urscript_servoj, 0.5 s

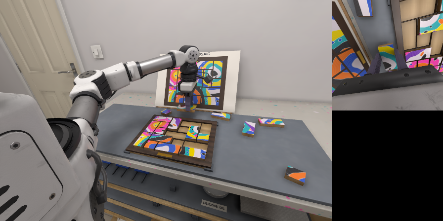R joints -39 98 84 86 82 97 42, 802 -48 70, -1 1 -100, -100 0 1, 37. Torso joints 571. Base. Camera 194 -193 389, 81 35 -47, 35 -93 -9
servoj([-0.6730, 1.7190, 1.4669, 1.5010, 1.4284, 1.6925, 0.7257])
rq_move(168)
set_torso([0.571])
set_base([0.000, 0.000, 0.0000])

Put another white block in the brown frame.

servoj([-0.6605, 1.7579, 1.4780, 1.6677, 1.3650, 1.6522, -0.3736])
rq_move(191)
set_base([0.000, 0.000, 0.0001])
